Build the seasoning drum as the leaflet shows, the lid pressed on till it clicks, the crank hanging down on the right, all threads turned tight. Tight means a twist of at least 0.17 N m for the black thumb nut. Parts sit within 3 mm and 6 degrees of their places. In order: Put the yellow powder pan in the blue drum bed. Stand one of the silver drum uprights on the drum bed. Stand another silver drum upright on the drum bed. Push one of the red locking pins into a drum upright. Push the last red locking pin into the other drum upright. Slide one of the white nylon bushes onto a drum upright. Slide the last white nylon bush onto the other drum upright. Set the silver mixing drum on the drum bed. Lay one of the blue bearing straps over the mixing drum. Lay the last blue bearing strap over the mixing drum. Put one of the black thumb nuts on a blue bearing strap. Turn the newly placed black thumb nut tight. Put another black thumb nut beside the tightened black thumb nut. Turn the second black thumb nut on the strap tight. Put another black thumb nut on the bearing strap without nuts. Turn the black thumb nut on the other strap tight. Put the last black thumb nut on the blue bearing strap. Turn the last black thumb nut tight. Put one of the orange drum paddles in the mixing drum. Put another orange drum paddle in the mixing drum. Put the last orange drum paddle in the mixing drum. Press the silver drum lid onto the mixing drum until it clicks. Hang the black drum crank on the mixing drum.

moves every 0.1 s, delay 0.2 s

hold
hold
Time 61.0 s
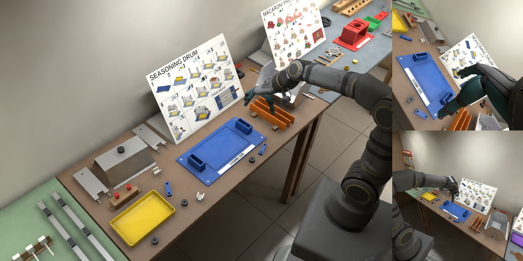C546 R554714487500600500414500551081t513490603i520589604m505590605e618650411

Ri501500500
Rm501500500
Ri502500500m502500500
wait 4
R498499500i500499500
R490492500499501499500t500506501i500491501m500494500
R477486498497502497500t500511501i500486501m500488500
R457486495495504495500t500512501i500487500m500488500
R440492490494505493500t500512500i500488500m500488500
R426501484494506492500t500511500i500488500m500488500
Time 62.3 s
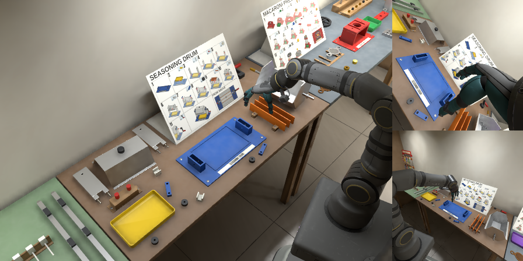C546 R552713486501600499414501552074t513495604i520580605m505584605e617650412

R420509477495507492500t500512500i500488500m500488500
R419516470497507493500t500512500i500489500m500488500
R421520464499508494500t500511500i500495500m500490500
R424524459500507495500t500505500i500497500m500495500
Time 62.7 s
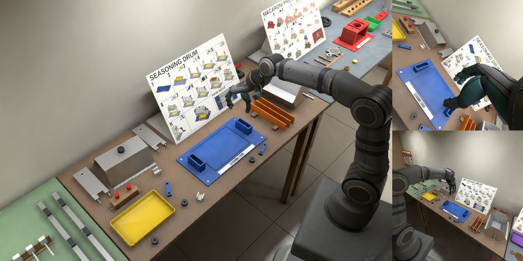C546 R532711483509599492418512556044t513510605i520564605m505568605e605652418

R427527455501507497500t500503500m500497500
R432530451502506498500t500502499i500498499m500498499
R436532448503506499500t501509498i500494499m500494498
R440533444504505500500t500502500i500499500m500499500
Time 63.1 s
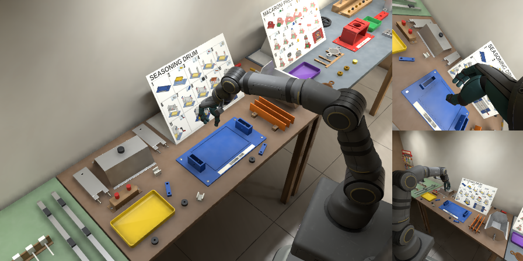C546 R509718471515598490424518562028t513519605i520558605m505559605e590658420

R444535441504505502500t500507499i500497500m500497500
R448536438504505503500t499497501i500503501m500502501
R453538436504504504500
R457539434504504505500
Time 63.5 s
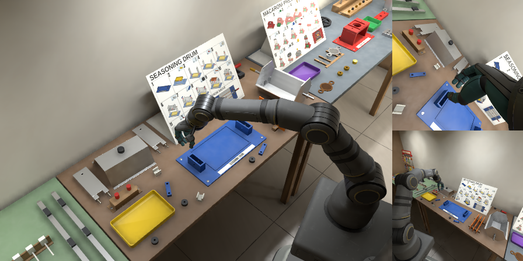C546 R489728455516598493428517567019t513524604i520555605m505556605e576666416

R461541432504503506500t500498500i500501500
R466543431504503507500
R470544431503502507500
R476544435503502507500
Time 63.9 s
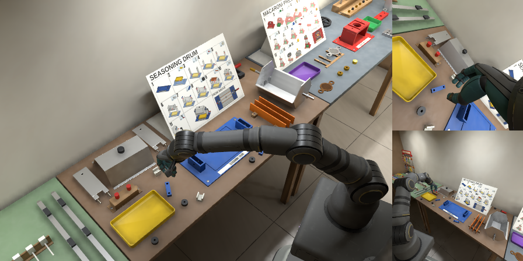C546 R475740435511599496430511571024t512521605i520558606m505557605e566676407

R481543441502501507500
R487539453501501506500
R492534465
R496525479500500503500
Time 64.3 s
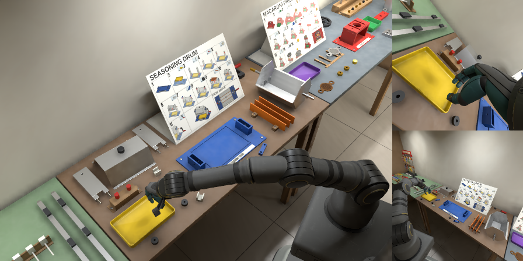C546 R466754414505600500432503573024t512521604i520558606m505557605e560687396

R497515488
hold
hold
hold
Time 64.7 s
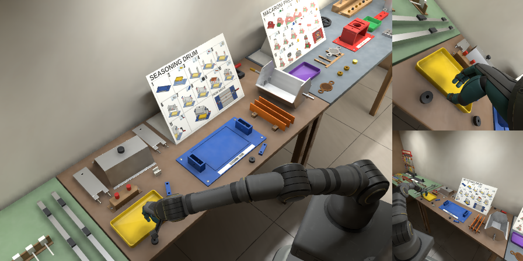C546 R464763405501600500432500573024t512521604i520558606m505557605e559693392

hold
R501500501
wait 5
R501499501
hold
hold
hold
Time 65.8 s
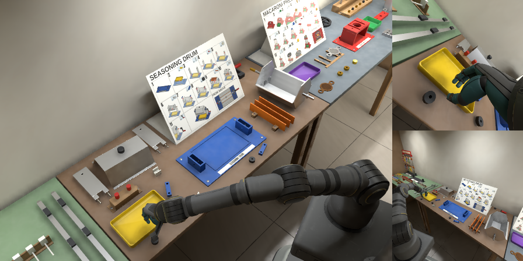C546 R464764405500600500432500573024t512521604i520558606m505557605e559694391

R501507501
R501515501
R501521501
R501521500
R501515500
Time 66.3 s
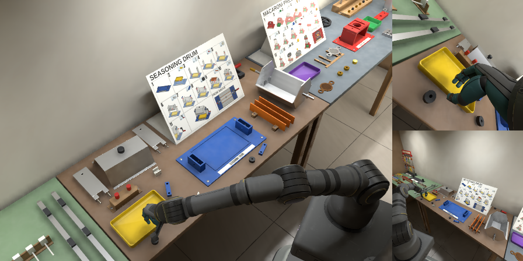C546 R464765405500600500432500573024t512521604i520558606m505557605e559694391

hold
hold
hold
hold
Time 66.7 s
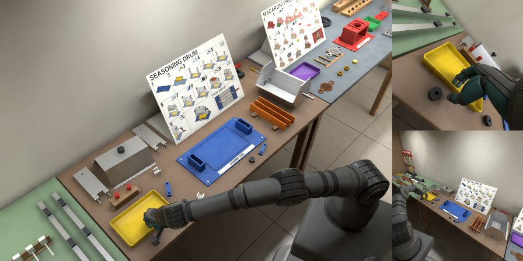C546 R464771405500600500432500573024t512521604i520558606m505557605e558697391

Rt500503500i500497500m500497500
Rt500505500i500494500m500495500
Rm500495500
Rt500504500i500494500m500495500
Rt500504500i500494500m500495500
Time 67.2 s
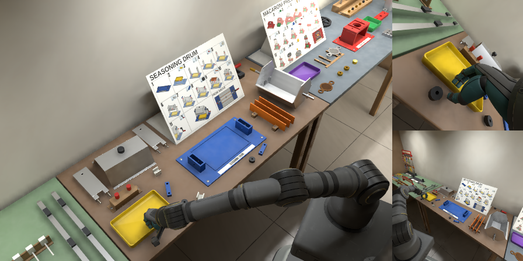C546 R464771405500600500432500573019t512523604i520555606m505555605e558697391

Rt500504500i500494500m500495500
Rt500504500i500494500m500495500
Rt500504500i500494499m500495500
Rt500504500i500495499m500495500
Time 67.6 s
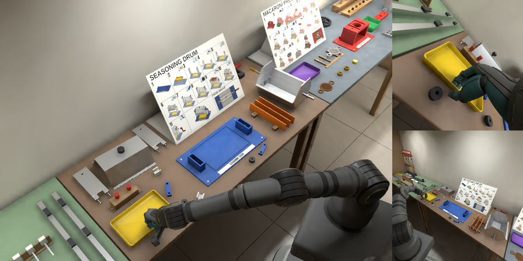C546 R464771405500600500432500573008t513528604i520548606m505549605e558697391

Rt500504500i500498500m500496500
Rt501506498i499496499m500497498
Rt502519492i497490496m499492495
Rt504529484i495485492m499487491
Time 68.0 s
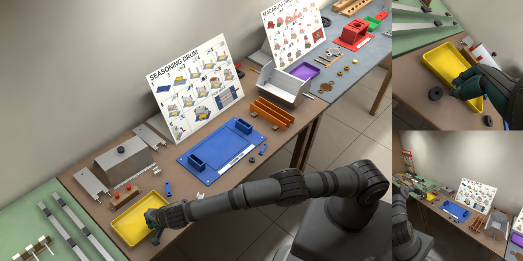C546 R464771405500600500432500573001t513531605i521544606m505544606e558697391

Rt504530483i495484492m499486491
R500497501t504530483i494483492m499485491
R500486501
R501472501i495483491
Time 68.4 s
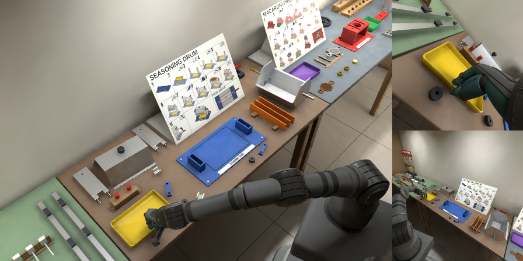C546 R464771405500600500432500573000t513533604i520543605m504543605e558697391

R504459505
R509454510500499501500
R517458521
R527466530501500501500
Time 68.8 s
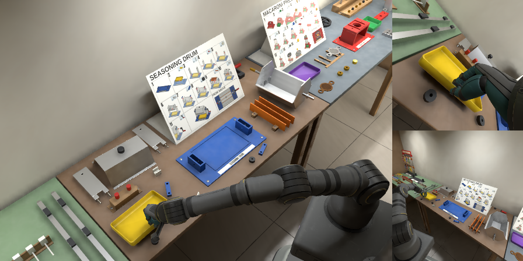C546 R464763405500600500432500573000t512534604i520543606m506543605e559693391

R534476538502500501500
R538483541502500502500
R539488543502500502500
R539491544502500502500
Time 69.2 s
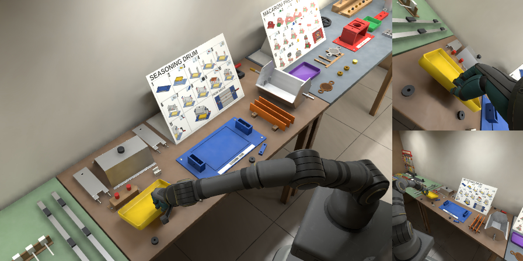C546 R472753414498600501431498572000t512534603i519543606m506544606e565680393

R540493544502501502500
R540495545503500502500
R540497544
R540498544503500502500t505528485i495482491m498484489
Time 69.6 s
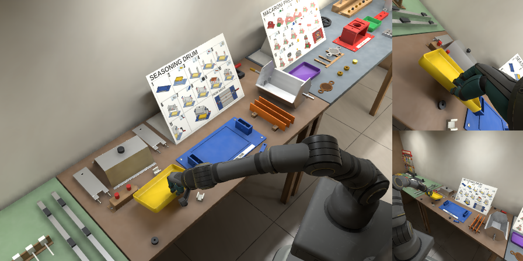C546 R484750427496600503431495572000t512534603i519543606m506544606e573669395

R540499544
R540500544503501502500
R540501545503501502500
R539502545503500502500
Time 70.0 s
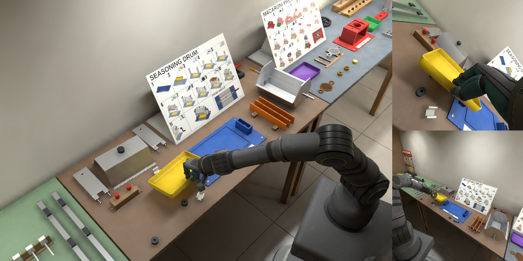C546 R496750440494600506431491572000t512534603i521543606m505544606e580663397

R539503544502500502500
R539504544502500502500
R539505544502500502500
R539506544503500502500
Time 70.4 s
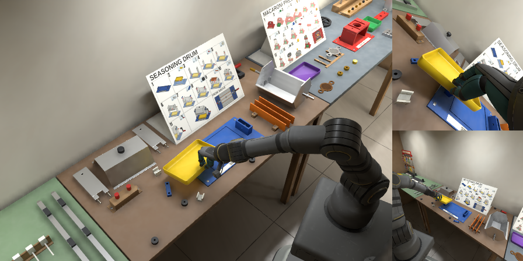C546 R508751454491599509432488572000t512534604i521543606m505544606e584660399

R539508544503501502500
R539510543503501502500
R538513543502501502500
R537517542502500502500
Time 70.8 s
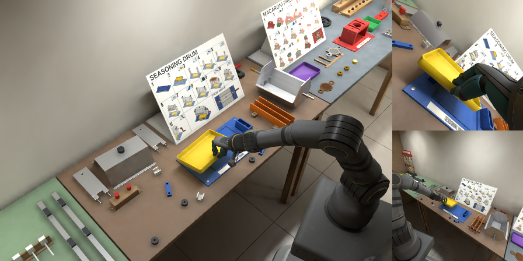C546 R520753467489599511432485572000t512534604i521543606m505544606e585659401

R533522537
R527525530502500501500
R518520519501500501500
hold
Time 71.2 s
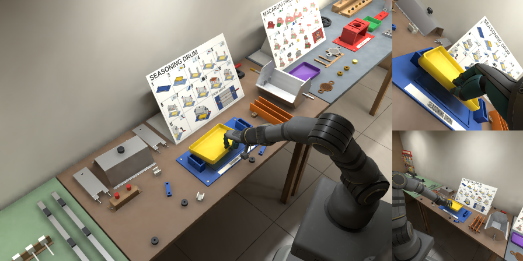C546 R530758479487598513432482571000t512534604i521542605m505544606e580662405

hold
Rm498483488
R500500501
hold
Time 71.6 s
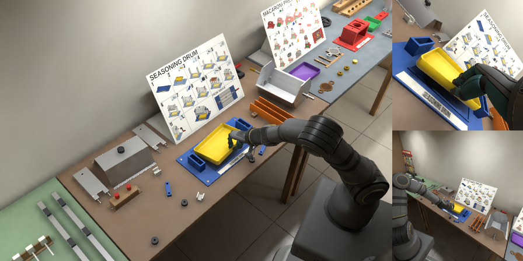C546 R534762483487598514433481571000t512534604i521542605m505544606e575666407

Rt507528485
hold
hold
hold
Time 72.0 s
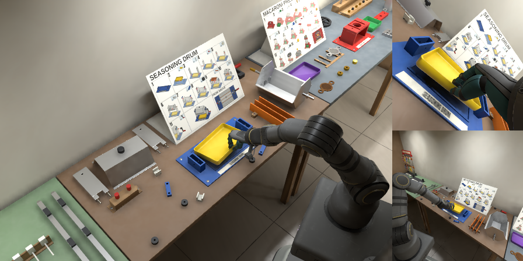C546 R534762483487598514433481571000t513534604i521542606m505544605e575666407

hold
Rm498483489
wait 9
R501503500503502503500
R501507500505504505500
R501510500508507508500
R501512500509507508500
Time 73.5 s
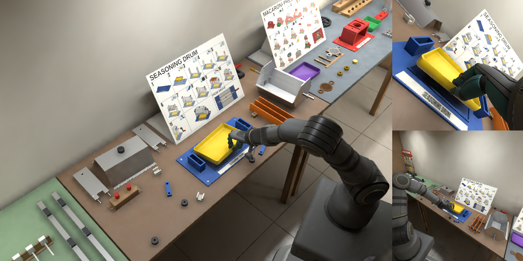C546 R534762483486598514433480571000t513534604i521542606m505544605e575666407

R501513501508506507500
R501513501e481528483
R501511501503502503500e487521490
R501508500
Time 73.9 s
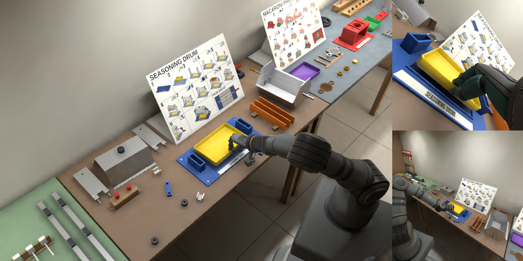C546 R534766483480595523440470574000t513534604i521542606m505544605e568675399

hold
hold
hold
R500500501
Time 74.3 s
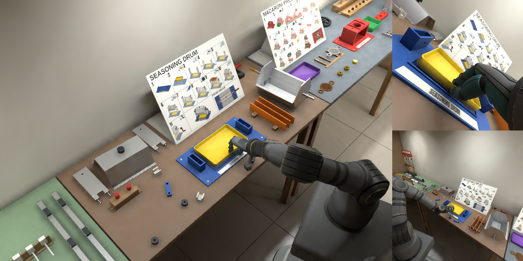C546 R534769483478594526442466574000t513534604i521542606m505544605e564680397

hold
hold
hold
hold
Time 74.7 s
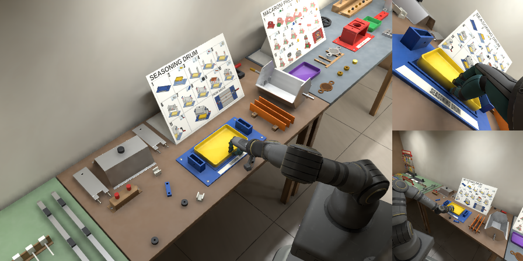C546 R534769483478594526442466574000t513534604i521542606m505544605e564680397

hold
R500501501
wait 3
Rt503515494i497491496m499491495
Rt500499500i500499500m500499500
Ri500501500m500501500
Rt500499500i500501500m500501500
Rt500498500i499501499m500502499
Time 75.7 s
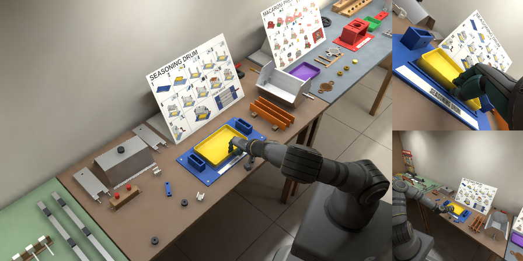C546 R534769483478594526442466574000t513532604i521544606m506545606e564680397

Ri500505500m500503499
Rt500491500i500511499m500509499
Rt500488500i501514497
Rt500487501i500512499
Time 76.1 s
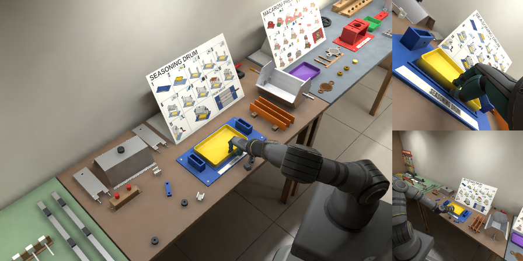C546 R534769483478594526442466574003t512531604i521546607m506548605e564680397

R500501500t500487502i499504500
Rt500499501
hold
hold
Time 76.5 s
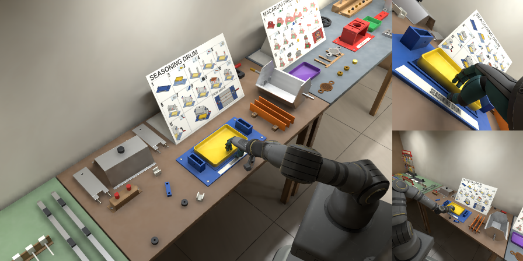C546 R534769483478594526442466574022t513521604i520557606m506555605e564680397

R501489500i500499500
R500476500500502500500
R491462506497507501500t500501500
R480453514494513502500t500502500
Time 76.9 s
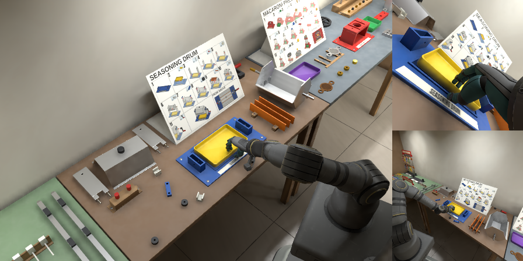C546 R534768483478594526442466574021t512522605i520555605m506555605e564680397

R470452526491519503500
R466454533490523504500
R467461536490524505500
R472469533491522505500
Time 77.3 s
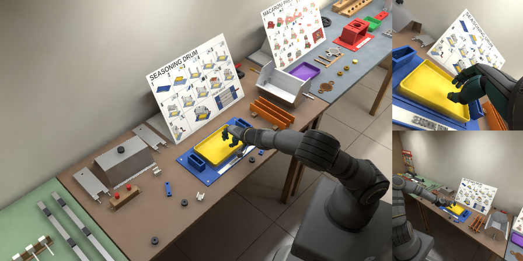C546 R528755487480595523453470583019t513523605i520555605m506555605e572669399

R481480523494516504500
hold
R496496505
hold
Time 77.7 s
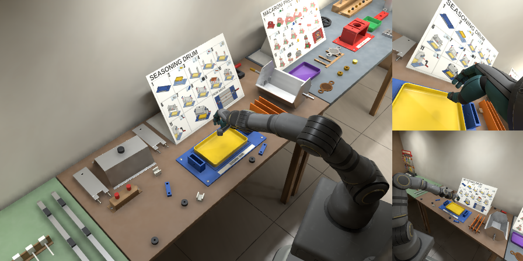C546 R520746497480596519474476594019t513524605i520555605m506555605e575666407

hold
hold
hold
B502504498
B507511495
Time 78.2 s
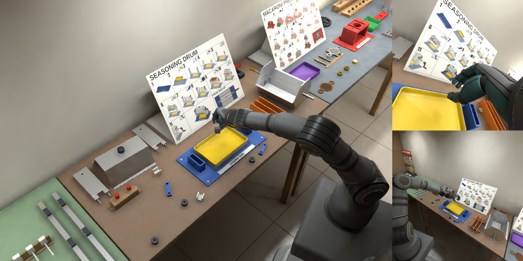C546 R519745497480596519476477594019t513524605i520555605m506555605e574667408

B512520492
B517528489
B521535486
B526542483
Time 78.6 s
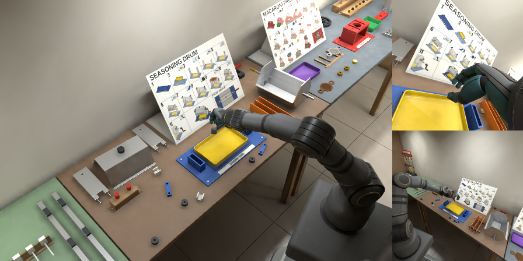C546 R515745496480596519477477594019t513524605i520555605m506555605e570667406

B530548480
B533554477
B536558476
B538561475
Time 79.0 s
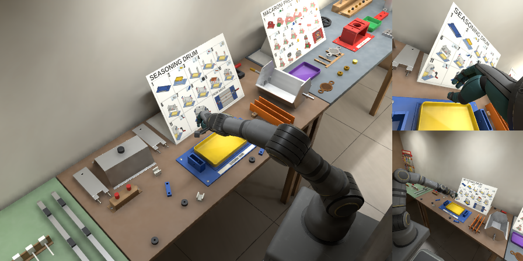C546 R502745492481596520482477596019t513524605i520555605m506555605e554667400

B539562474
B539563473
B539563474
B538562475
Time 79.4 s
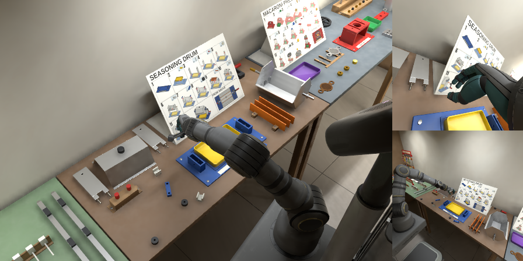C546 R483745488482596521489477597019t513524605i520555605m506555605e528667393

B536559475
B534555477
B531550479
B528544481
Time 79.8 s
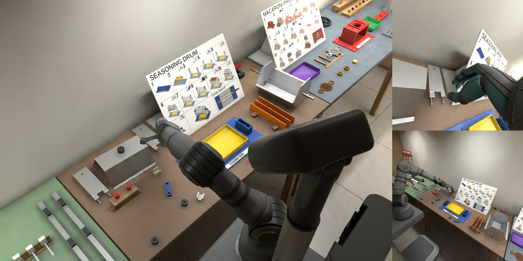C546 R464745485484596523496477597019t513524605i520555605m506555605e502667387

B524538484
B519531487
B514523491
R502499501 B508514494
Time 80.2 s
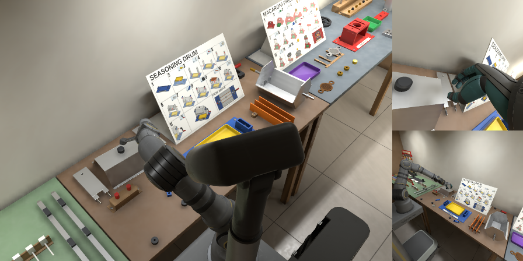C546 R450745485485596523501477597019t513524605i520555605m506555605e482667385

B504506497
hold
hold
hold
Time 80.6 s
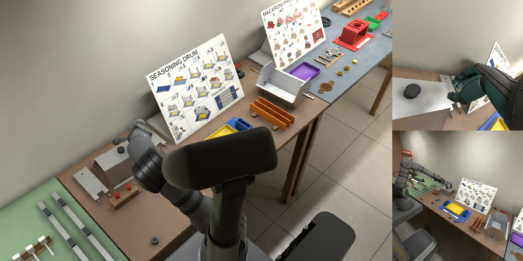C546 R446745485486596524502477597019t513524605i520555605m506555605e475667384

hold
R497496512498506503500t500494500i500506500m500506500
R493493526496514506500t500489500i500511500m500511500
R490491544494524510500t500484500i500516500m500516501
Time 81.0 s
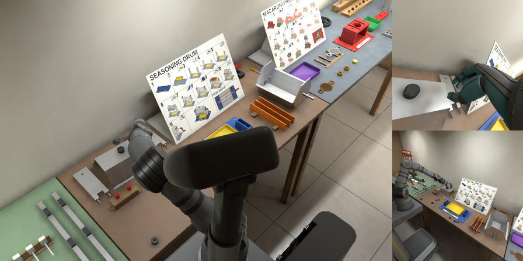C546 R446745485485596523502477597019t513523605i520555605m506555605e475667384

R489494557493531513500t500483500i500517500m500517501
R494508564494535516500t500485500i500514500m500515500
R502525563495537518500
R513544546496536518500
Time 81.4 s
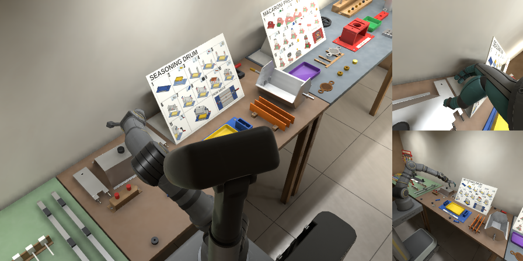C546 R443743498482596522528484595056t512506605i520574606m506574606e473671392

R521555525498532516500
R524553505499526513500i500501500
R523544494501519509500
R517529492501512506500
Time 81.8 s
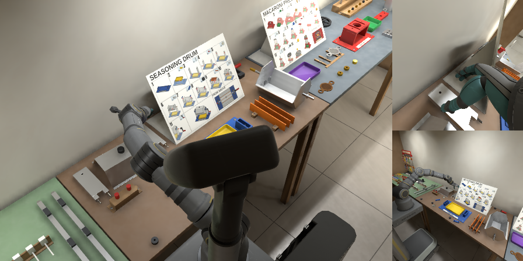C546 R446755511473593526562496578068t512499605i520579606m506580605e469687406

R510517493
R505508496
hold
R501501500500501500500
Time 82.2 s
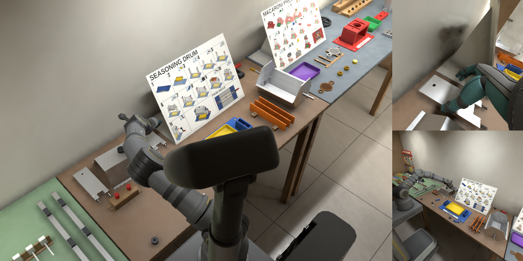C546 R451765509471591531572500569069t512499605i520580606m506580605e466692405

hold
hold
hold
hold
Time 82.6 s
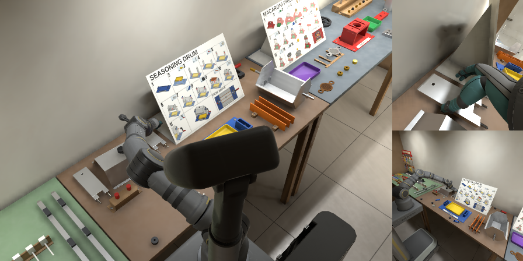C546 R451765509471591531573500568069t512499605i520580606m506580605e466692405

hold
R501499500
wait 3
R500507499
R500514499
R499520499
R499519499
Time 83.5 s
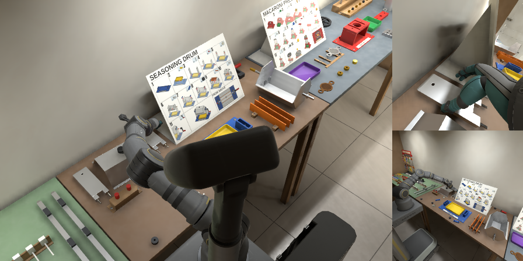C546 R451765509471591531573500568069t512499605i520580606m506580605e466692405

R500514499499499500500
hold
R501503500
hold
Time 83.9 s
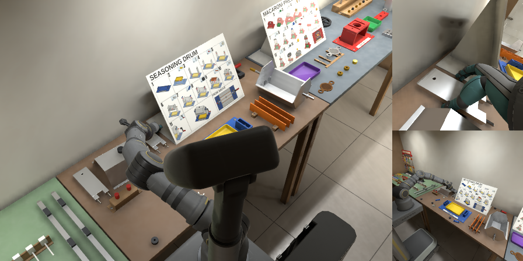C546 R451771509471591531573500568069t512499605i520580606m506580605e465696406

hold
hold
Rt500504500i500496500m500495500
hold
Rt500504500m500495500
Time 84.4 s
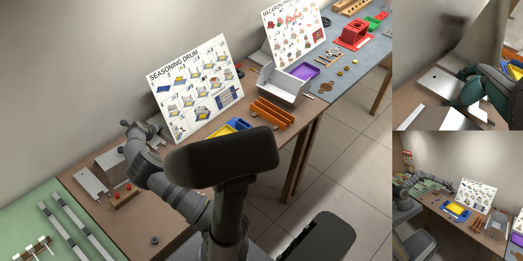C546 R451772509471591530572500569069t512499605i520580606m506580605e465696406

Rt500504500i500497500m500495500
Ri500496500m500495500
Rt500504500m500495500
Ri500497500m500501500
Rt500499500i500501500m499500500
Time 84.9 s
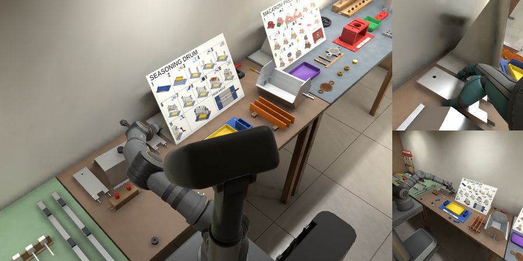C546 R451772509471591530572500569056t513505605i520574606m506573605e465696406

Rt501512500i500495500m499493499
Rt501525497i499488500m499486498
Rt502534493i499483498m500482496
Rm500482496
R500493501t502534492i499482498m500481496
R500480501
R500463498499497498500
R500448492495492495500
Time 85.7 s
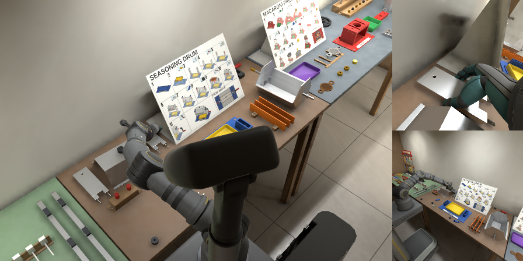C546 R451772508471591530572500569052t513508605i520572605m506572605e465696406

R499440483491486490500
R498440473488481485500
R496445464487478482500
R495452458487477480500
